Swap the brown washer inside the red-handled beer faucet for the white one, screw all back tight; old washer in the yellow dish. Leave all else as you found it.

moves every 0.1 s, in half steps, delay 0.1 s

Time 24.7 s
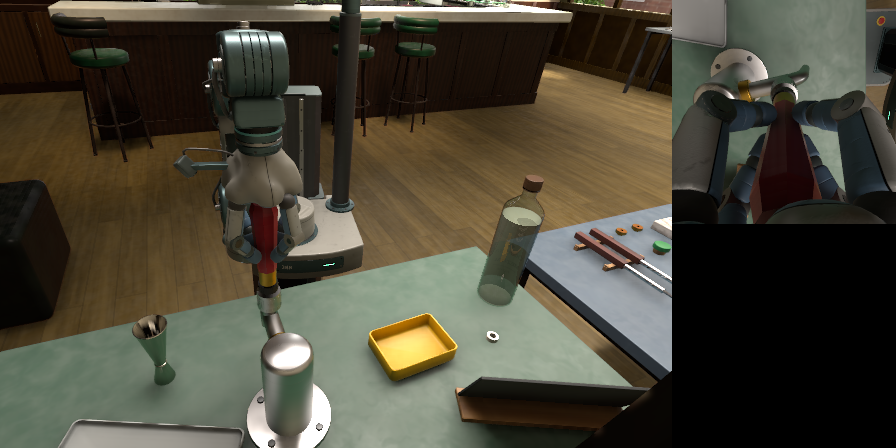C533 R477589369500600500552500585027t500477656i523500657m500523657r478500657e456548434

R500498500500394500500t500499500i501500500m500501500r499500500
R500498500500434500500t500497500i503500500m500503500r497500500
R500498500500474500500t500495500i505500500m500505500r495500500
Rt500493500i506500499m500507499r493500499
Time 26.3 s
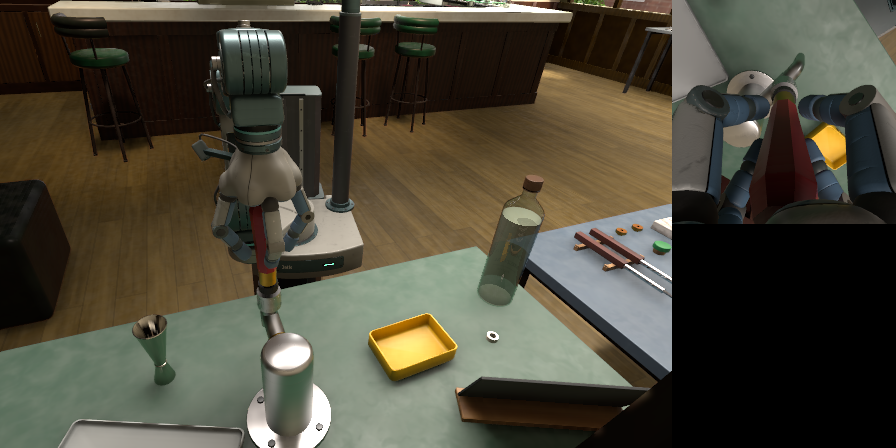C533 R477589369500600500596500527044t500469658i531500657m500532658r468500657e457548435

R500500500502616501500
R500500500500614500500
R500500500500614500500
R500498500500614500500
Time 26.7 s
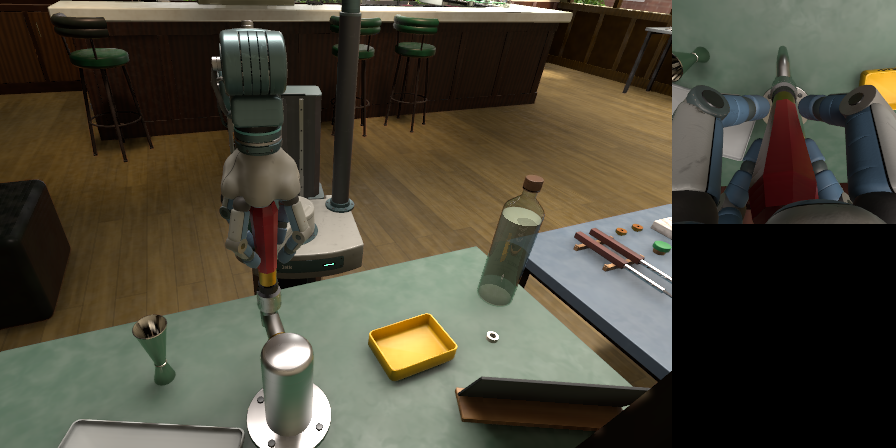C533 R477589369500600500585500447044t500469658i531500657m500532658r468500657e461547436

R500500500500614500500
R500500500500616500500
R500500500500616500500e515500500
R500500500502614501500
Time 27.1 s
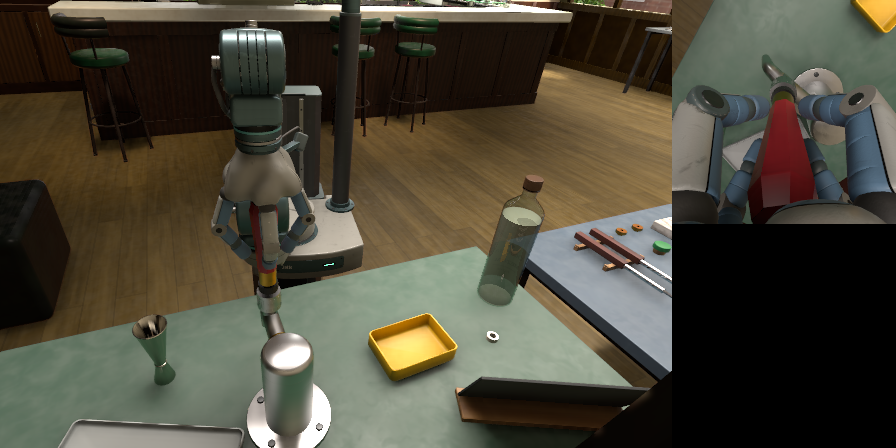C533 R477589369500600500518500402044t500469658i531500657m500532658r468500657e465547437

R500500500500614500500
R500500500500616500500
R500500500500614500500
R500500500500614500500
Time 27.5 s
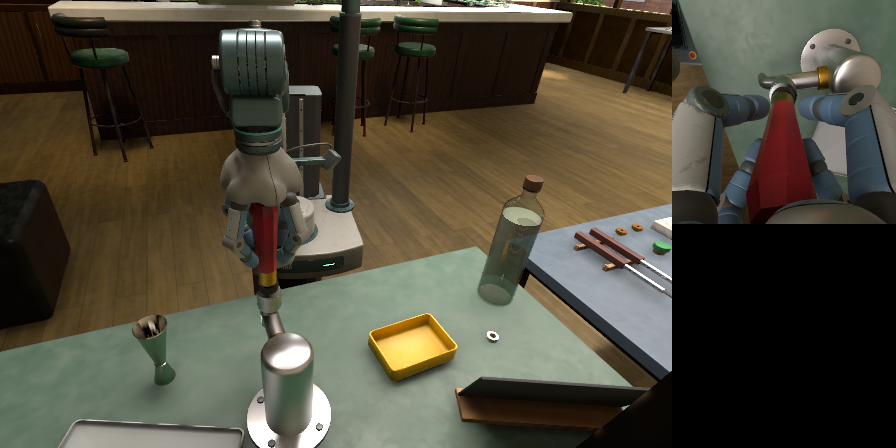C533 R477589369500600500439500421044t500469658i531500657m500532658r468500657e469547437

R500500500500614500500
R500500500500616500500
R500500500500616500500
R500500500499614502500e522500501
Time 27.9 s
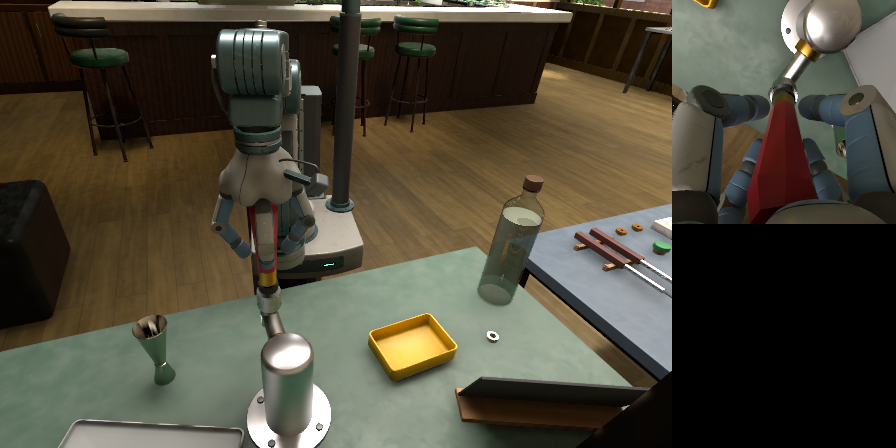C533 R477589369501600500400501492044t500469658i531500657m500532658r468500657e475547437

R500500500501614503500
R500500500500614500500
R500500500500614500500t500505500i496500500m500495500r504500500
R500498500500614500500
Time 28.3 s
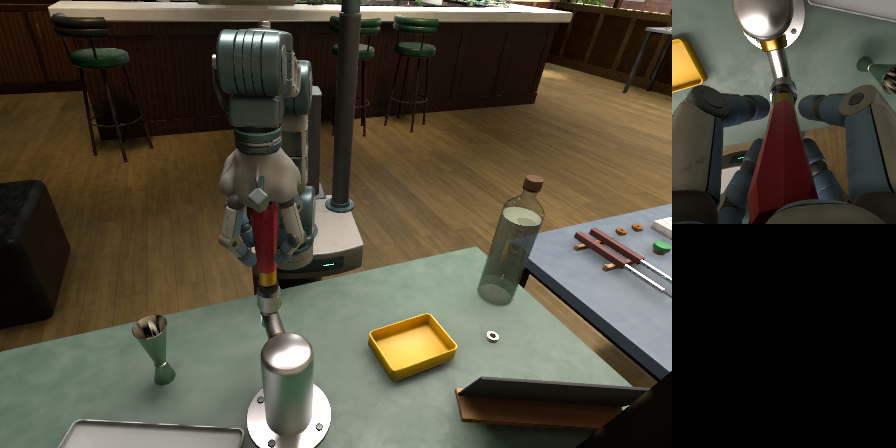C533 R477589369500600500427500568044t500469658i531500657m500532658r468500657e480547437

R500498500500588500500t500505500i496500500m500495500
R500500500t500505500i496500500m500495500r504500500
R499500502499482502500t500505500i496500500m500495500r504500500
R500500500499428502500t500505500i496500501m500499500
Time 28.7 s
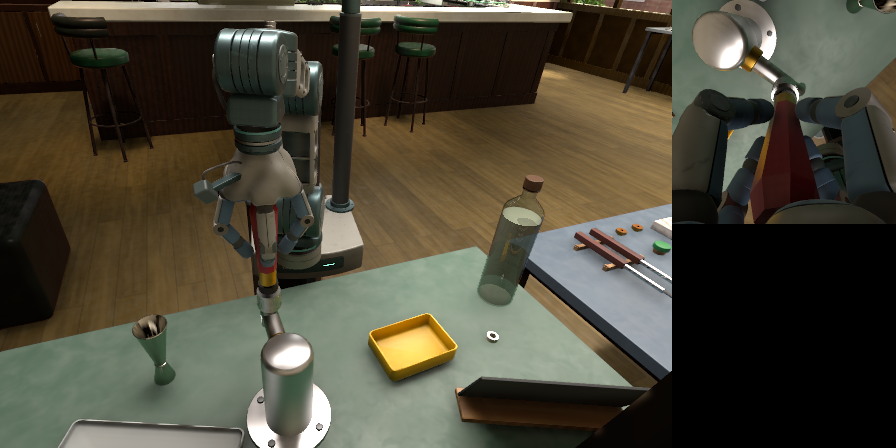C533 R477589369500600500476500597032t500475658i527500657m500526658r473500657e483547437

R500500500500396500500t500500499i496500500r504500500
R500500500500386500500t500502499i499500500m500496499r501500500e468500499
R498500499500386500500t500507497i491500496m500487495r508500497
R498500499500386500500t500513495i484500492m500480491r516500492
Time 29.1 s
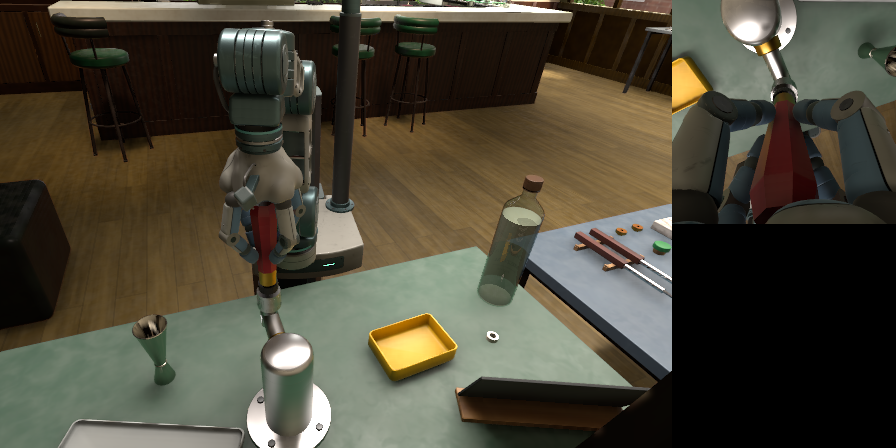C533 R477588369500600500424500565032t500476658i525500658m500526658r475500658e479547437

R500500500501386498500t500516492i479500489m500477488r521500489
R498500499501386498500t500515493
R498498499500386500500i481500490
R498498499500386500500m500478489
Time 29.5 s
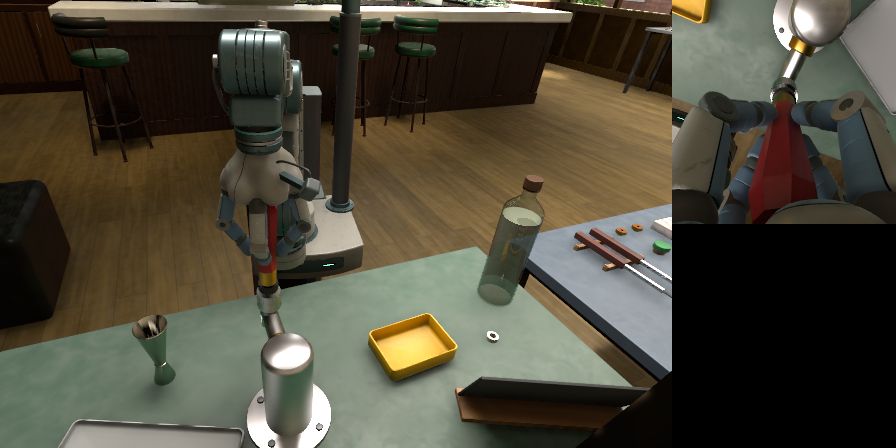C533 R477589369500600500401500488028t500478657i523500657m500524657r476500657e474547437

R498498499500386500500
R498498499500386500500
R499498497500388500500
R499498497500388500500
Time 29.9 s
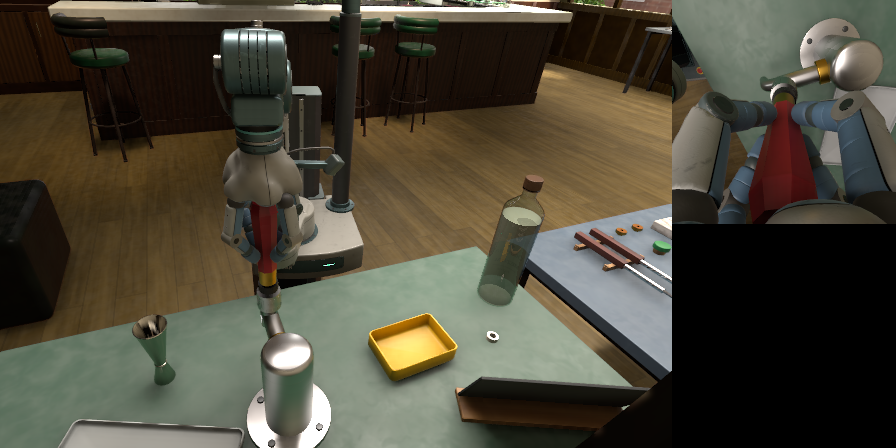C533 R477588370500600500442500419028t500478657i523500657m500524657r476500657e469547437

R499498497500386500500
R499498497500386500500
R499498497500386500500
R499498497500386500500
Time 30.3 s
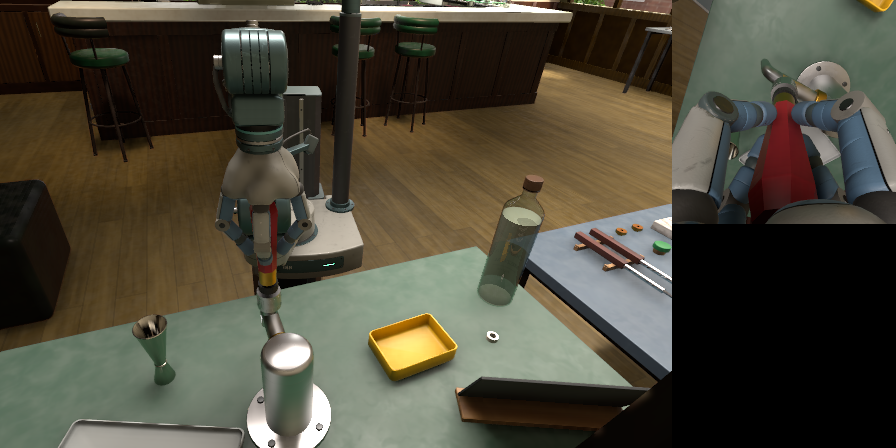C533 R477588370500600500519500402028t500478657i523500657m500524657r476500657e465547436

R499498497500386500500
R500498496500386500500
R500498496500386500500
R502498496500386500500
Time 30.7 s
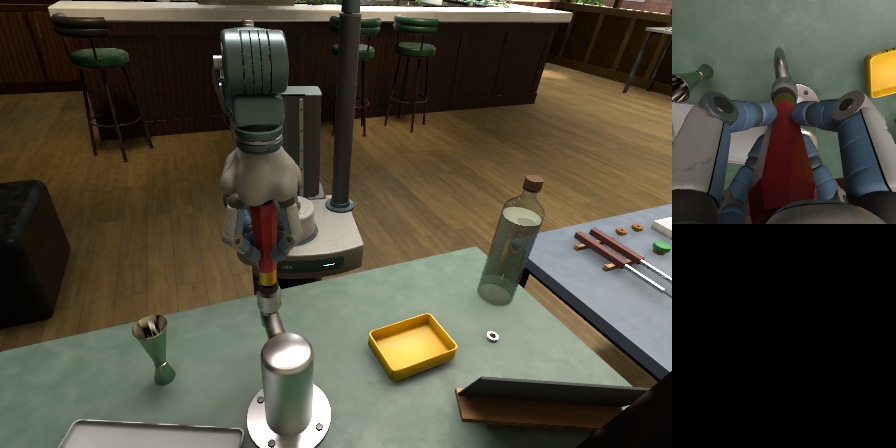C533 R477588370499600500585501448028t500478657i523500657m500524657r476500657e461548435

R501498498498386499500
R501498498499386497500
R501498498500386500500
R501498498500386500500
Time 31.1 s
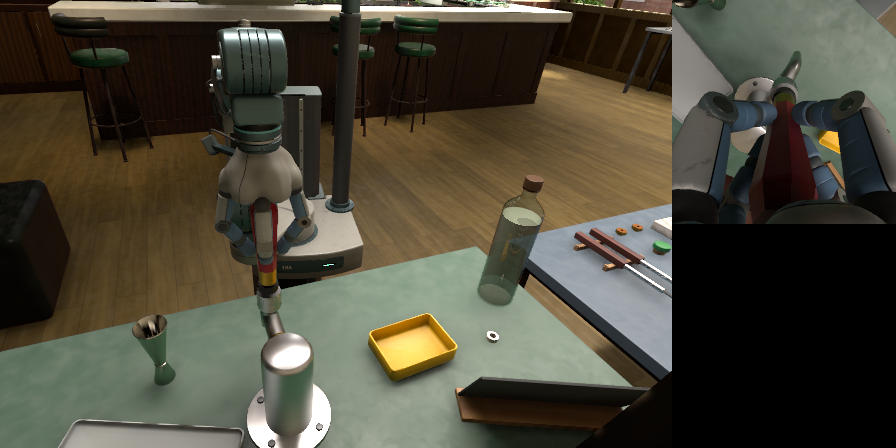C533 R477588370500600500596500527028t500478657i523500657m500524658r476500657e458548435

R501498498500386500500
R501498498500386500500
R503498499498386499500t500507497i490500496m499489495r510500496
R500498500498386499500t500499500i499500500m500499500r499500500
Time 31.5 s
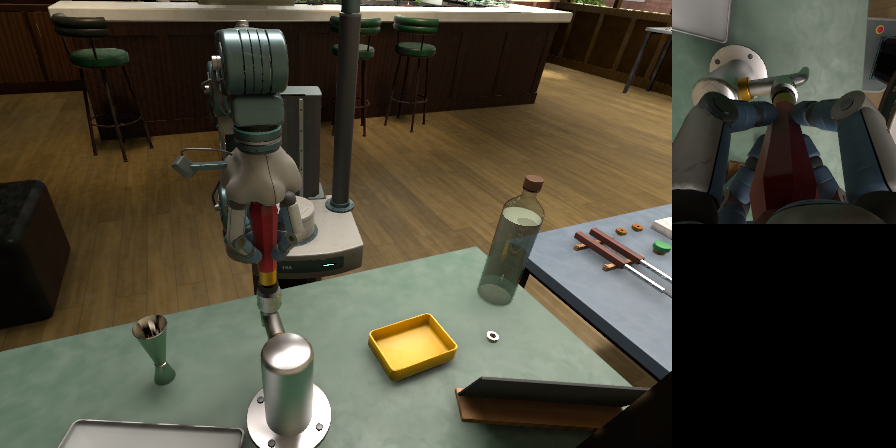C533 R477588369500600501545500589028t500478657i523500657m500524658r476500657e456548433

R500498500500410500500t500498500i502500500m500502500r498500500
R502500501500454500500t500496500i504500500m500504500r496500500
R500500500t500493500i507500500m500507500r493500500
Rt500493500i508500500m500506499
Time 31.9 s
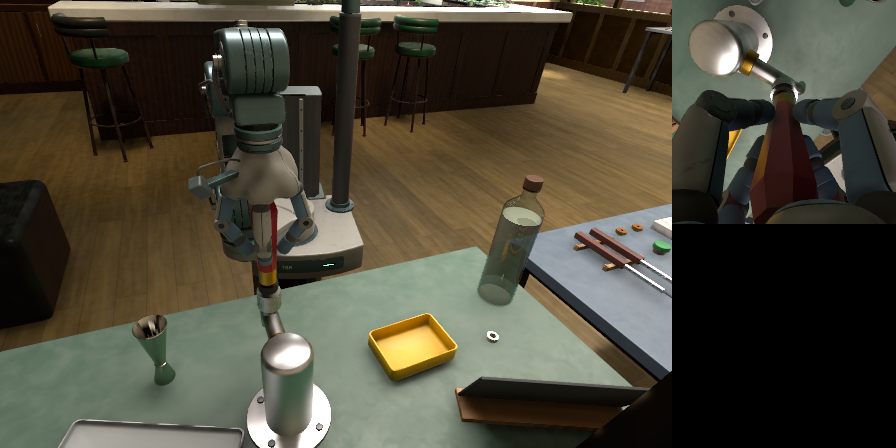C533 R477588369500600500485500599033t500475657i526500657m500527658r474500657e455548433

Ri504500500m500503499r497500500
R500500500500508500500m500501500
R500500500500546500500
R500500500500588500500e501500498
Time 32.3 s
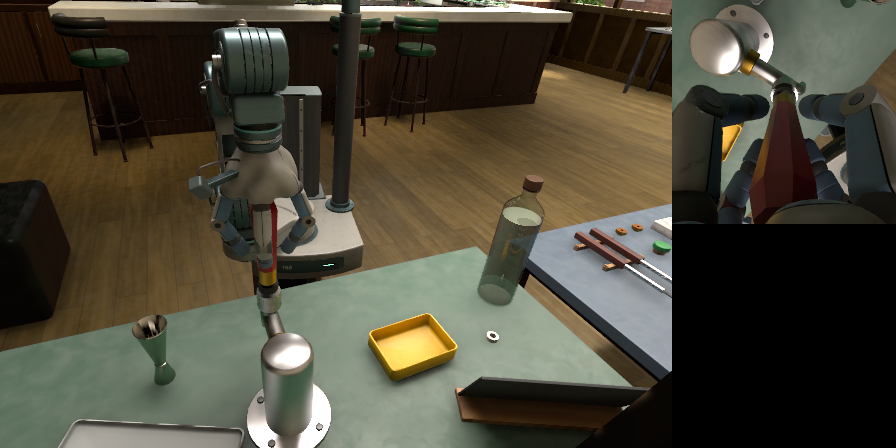C533 R477588369500600500487500599045t500468658i532500657m500532657r468500657e455548433

R501500498500610500500
R500500500500616500500
R500500500501616498500
R502500501500616500500t500501500
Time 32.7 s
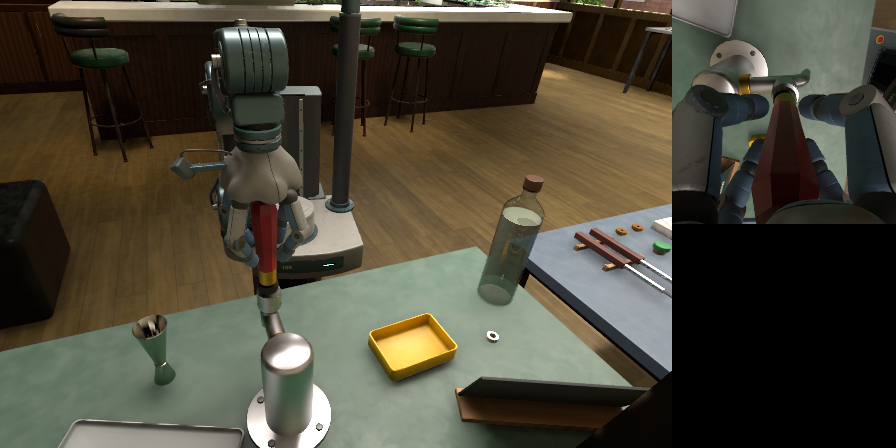C533 R477588369500600500555500583045t500468658i532500657m500532658r468500657e456548434

R500500500500614500500
R500500500500614500500
R500500500500614500500
R500500500502616501500
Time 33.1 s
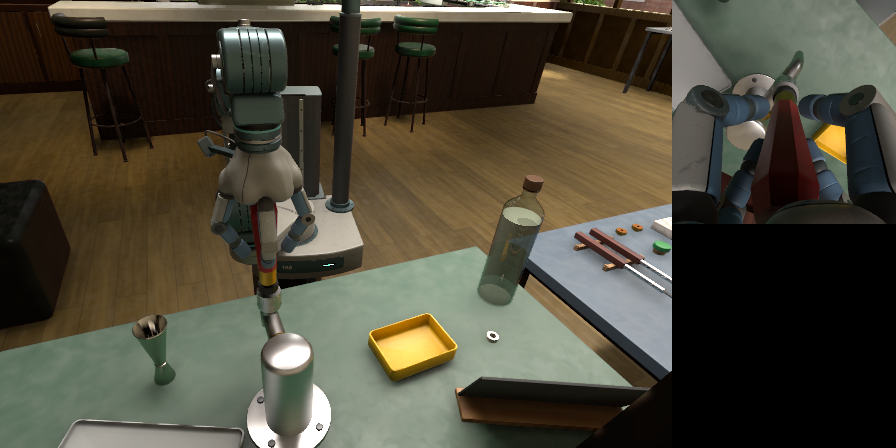C533 R477588369500600499599500515044t500469657i532500657m500532658r468500657e458548435

R500500500500616500500
R500500500500614500500e510498502
R500500500500614500500
R500500500500614500500
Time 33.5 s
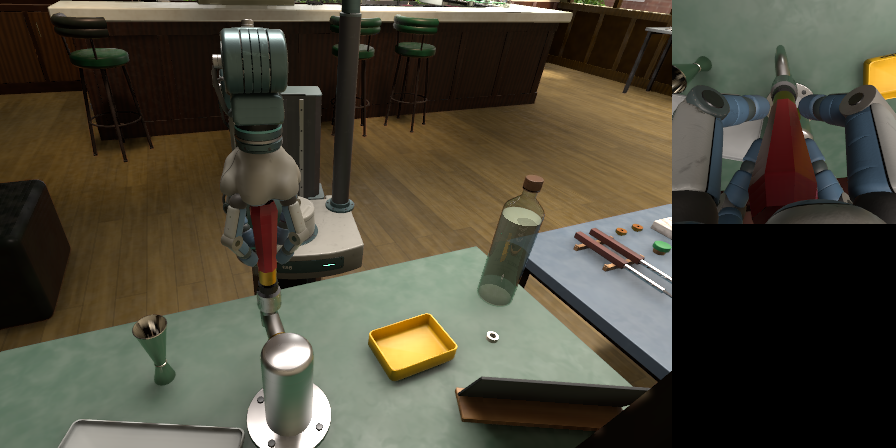C533 R477588369500600500578500437044t500469657i532500657m500532658r468500657e461548436

R502500501500616500500
R500498500500616500500
R498500499500614500500
R500500500500614500500
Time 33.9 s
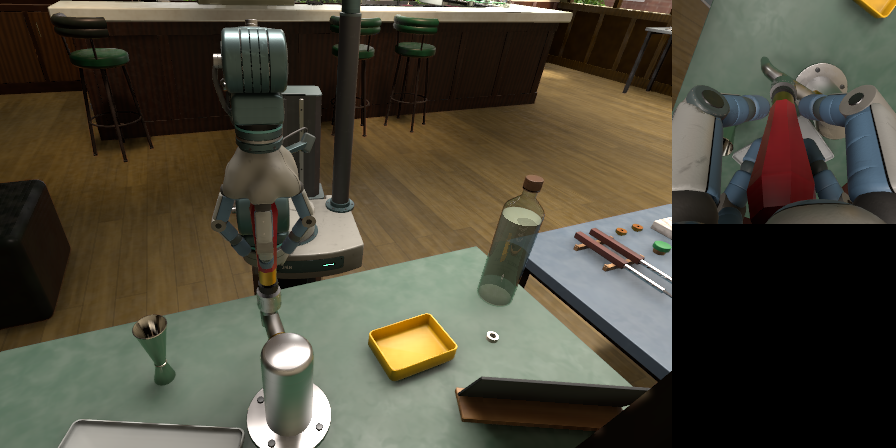C533 R477588369500600500505500400044t500469657i532500657m500532658r468500657e465547436

R502500501500614500500
R500500500500614500500
R500500500500616500500
R500500500500616500500e518500504
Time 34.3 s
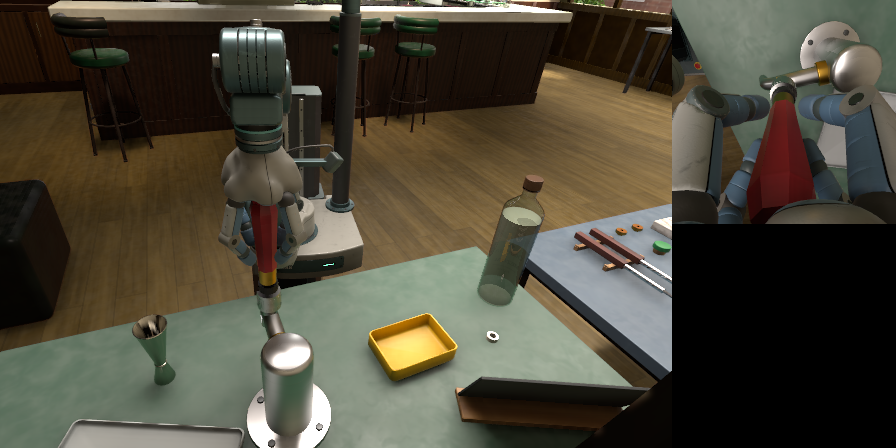C533 R477588369500600500430500429044t500469657i532500657m500532658r468500657e470547437

R500500500500614500500
R498500499500614500500
R500500500499614502500
R502500501499614502500
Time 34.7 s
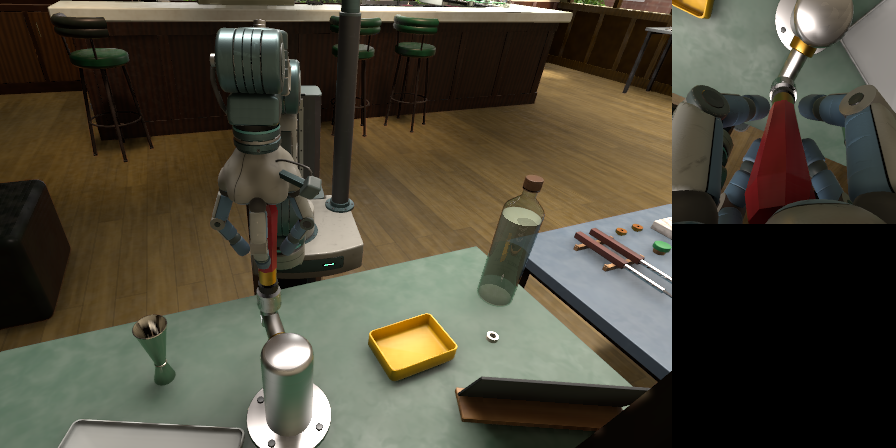C533 R477588369501600500400500504044t500469657i532500657m500532658r468500657e475547437

R500498500500614500500
R500498500500616500500t500505500i495500500m500494500r504500500
R500500500500614500500
R502500501499606502500t500505500i495500500m500494500r504500500
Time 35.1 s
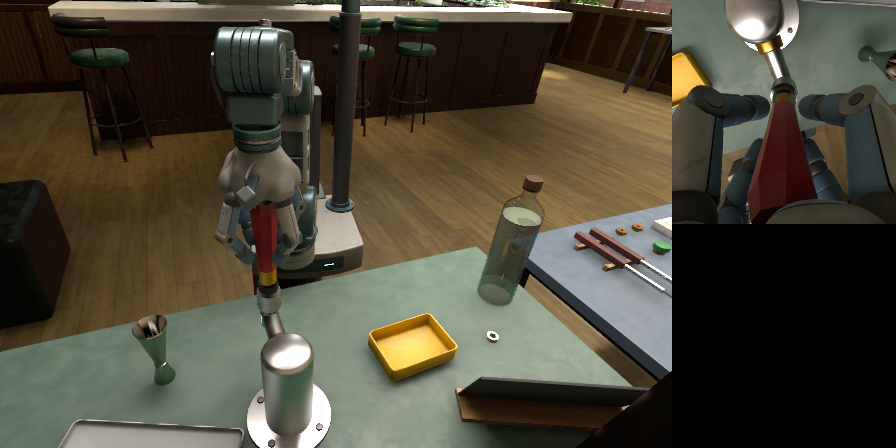C533 R477588369500600500436500577043t500470658i531500657m500531658r469500657e480547437

R500500500499564502500t500505500i495500500m500494500r504500500
R500500500500512500500t500505500i495500500m500494499r504500500
R500500500500454500500t500505500i495500500m500499499r504500500e482500501
R500500500500410500500t500500499i501500500r504500500
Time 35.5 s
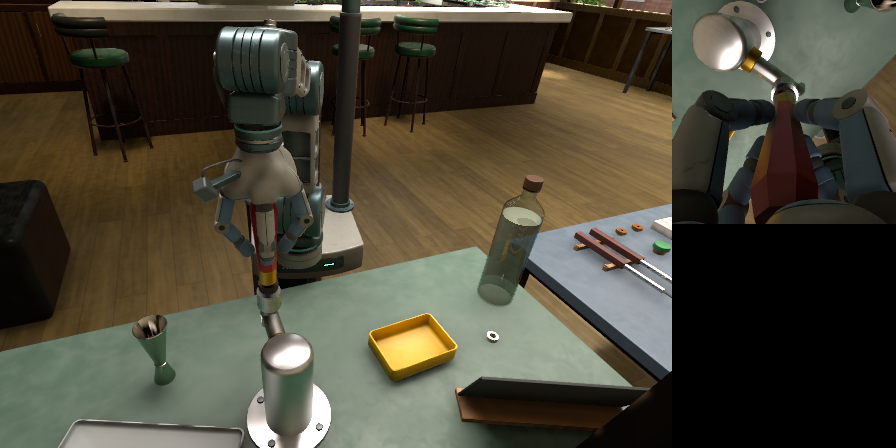C533 R477588369500600500478500597031t500476658i525500658m500526658r474500657e484547437

R498500499500388500500t500504498i495500498m500493497r503500499
R500500500500384500500t500507496i489500495m500486495r509500496
R500500500500386500500t500511495i484500492m500481492r514500493
R498500499500386500500r515500493
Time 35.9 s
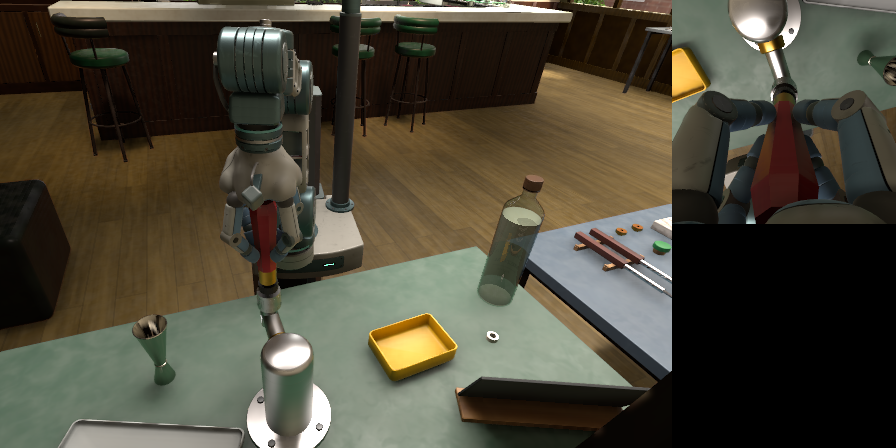C533 R477588369500600500419500558030t500477657i524500657m500525658r475500657e478547437

R498500499500386500500i485500493
R498498499500386500500i486500494
R498498499500386500500
R498500499501386498500
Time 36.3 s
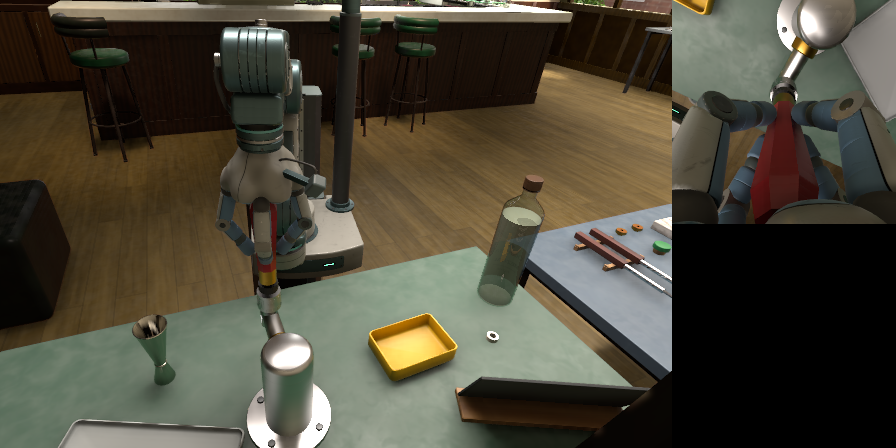C533 R477588369499600500402499479029t500477657i523500657m500525658r476500657e474547437

R498500499501386498500
R499498497500386500500
R499498497500386500500
R499500497500386500500e470500493
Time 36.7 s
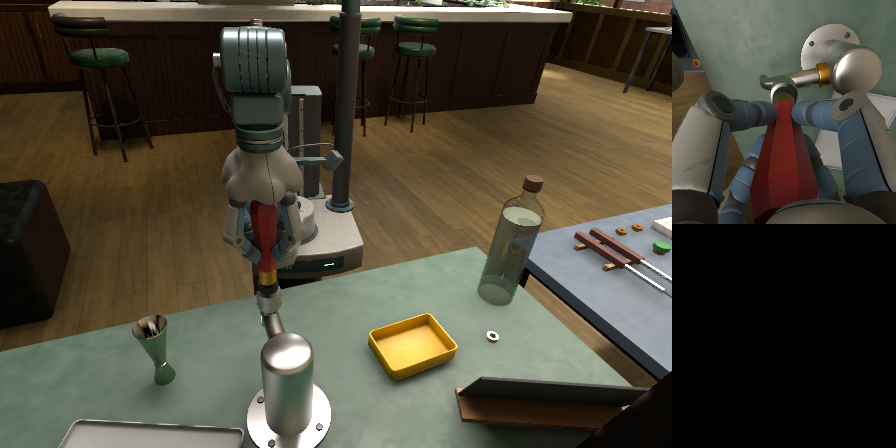C533 R477588370500600500449500414029t500477657i523500657m500525658r476500657e469547437

R499500497500386500500
R499498497500386500500
R500498496501386498500
R500500496501384498500
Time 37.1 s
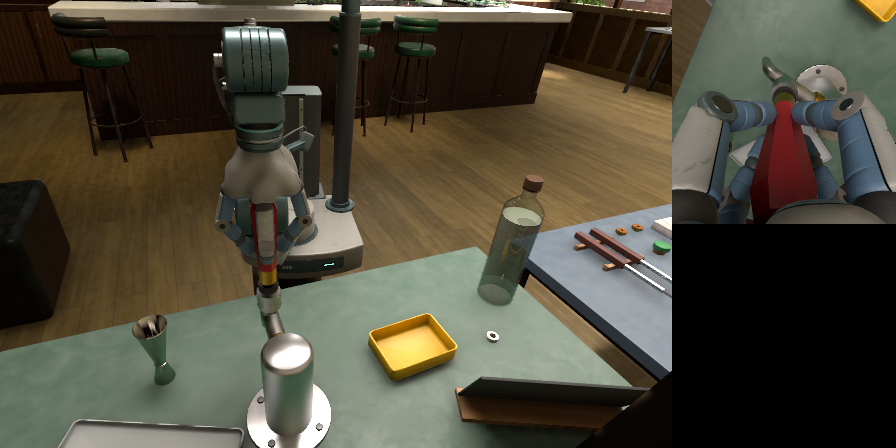C533 R477588370499600500529500404029t500477657i523500657m500525658r476500657e463547436

R500500496500384500500
R500498496498386499500
R502500496498386499500
R502500496500386500500
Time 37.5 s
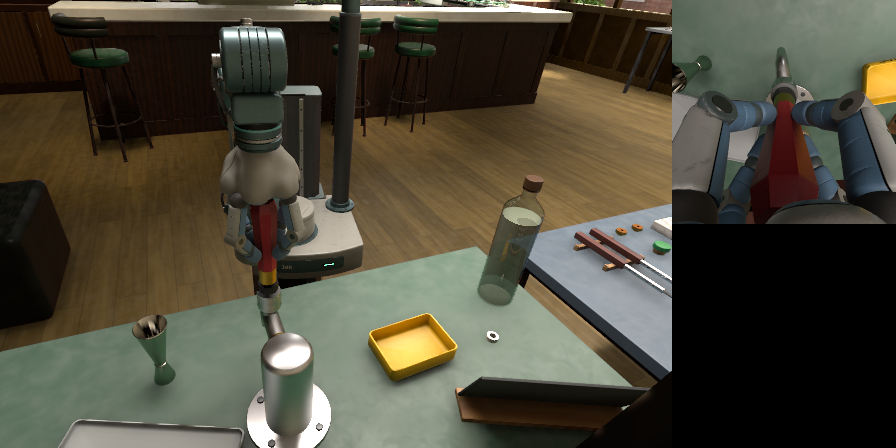C533 R477588370500600500590500457029t500477657i523500657m500525658r476500657e460547435

R502498496500386500500
R501498498500386500500
R501498498498386499500
R503498499498386499500
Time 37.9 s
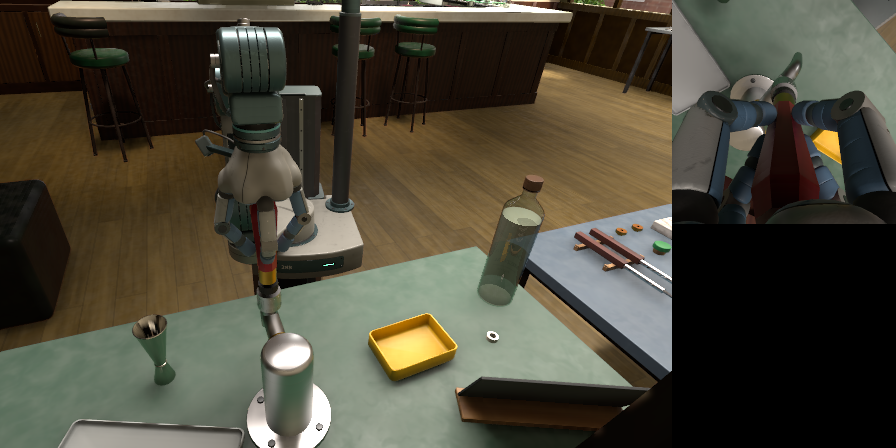C533 R477588370500600501593500537029t500477657i523500657m500525658r476500657e457548434

R503498499500386500500
R500498500500386500500
R500496500500386500500
R500496500498392499500
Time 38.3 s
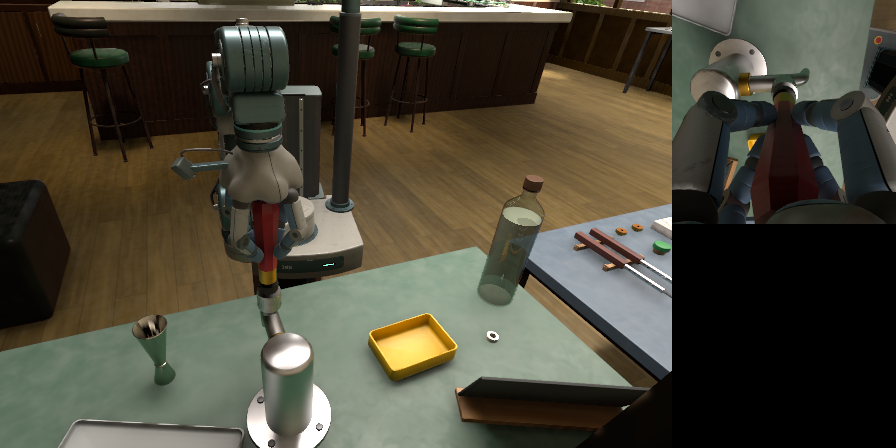C533 R477587369500600500536500593029t500477657i523500657m500525658r476500657e456548433

R500498500498430499500
R500498500500474500500
hold
R500500500t500506498i490501496m500488495r510501495
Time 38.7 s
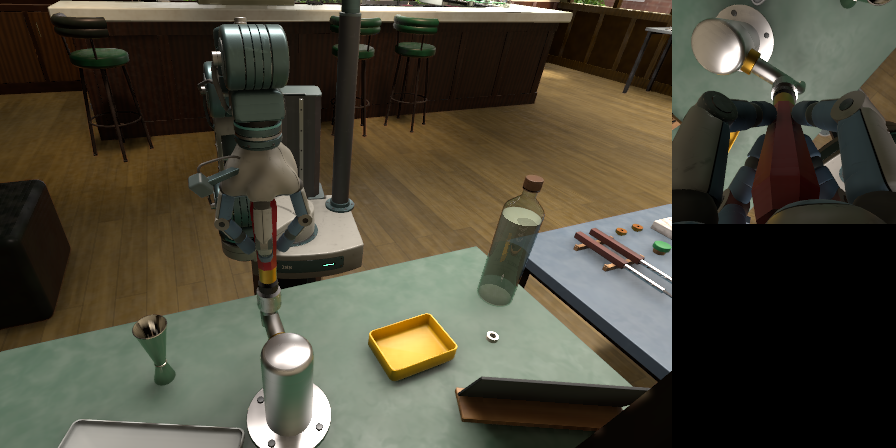C533 R477587369500600500485500599029t500477657i523500657m500525658r476500657e455548433

hold
R500490500500510500500i491501496m499489496r509501496
R500476500500524500500t500505498i492501496m499490496r509501496
R500464500500536500500i493501497m499490497r508501497
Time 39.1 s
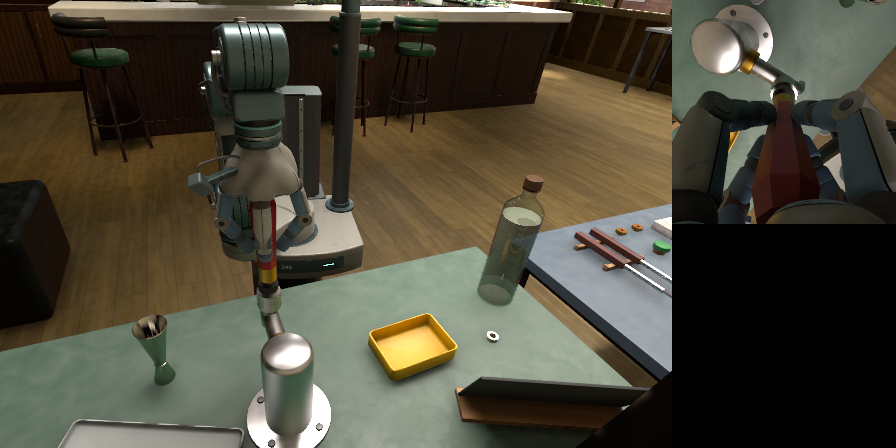C533 R477586369500600500487500599029t500477657i524500657m500525658r475500657e455548432

R500458500500540500500i492501497r508501497
R513468506500540500500m499489496r509501496
R536488518500540500500t500506498i491501496m499488495r510501496
R555516529500540500500i490501496m499488495r510501496
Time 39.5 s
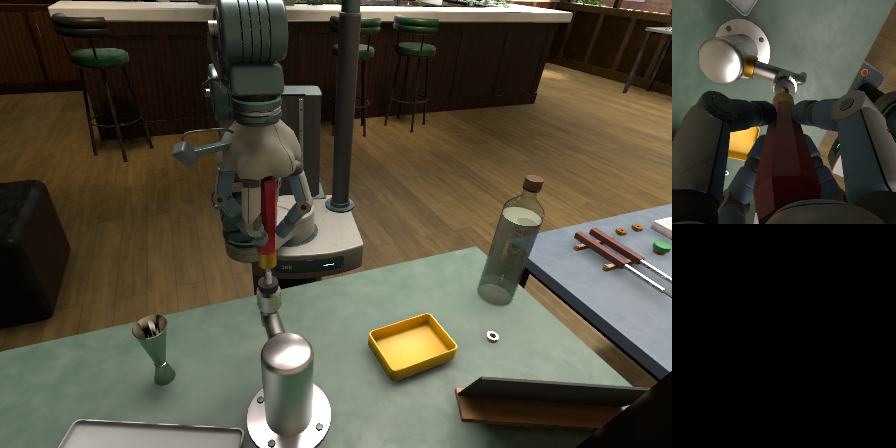C533 R478579370500600500514500599029t500477657i524500657m500525658r475500657e458548430

R570548535500538500500i491501496m499488495r510501496
R572572534500526500500i491501496r510501496
R568584535500502500500
R560592531501486498500
